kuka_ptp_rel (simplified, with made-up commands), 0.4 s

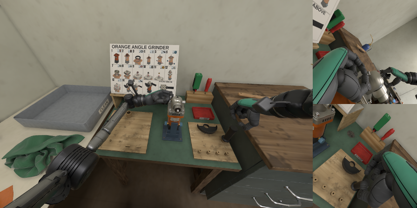R joints 80 98 -66 138 72 -62 41, 416 -303 203, 0 0 -100, 100 8 0, 7, tips 17 31 106, 18 62 108, 7 44 74, -10 40 66, -22 39 60. L joints 53 5 -28 53 121 -74 5, 547 -73 218, -64 -75 16, -76 65 -2, 0, tips 18 -39 106, 19 -52 107, 7 -45 65, -10 -43 57, -22 -41 53. Torso joints 225. Base. Head 0 31. Camera 154 0 515, 77 0 -64, 0 -100 0

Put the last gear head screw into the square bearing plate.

R: GRIP(6.9)
L: PTP_REL {A1 0.08, A2 -0.38, A3 0.09, A4 -1.33, A5 -0.02, A6 -0.47, A7 -1.02}
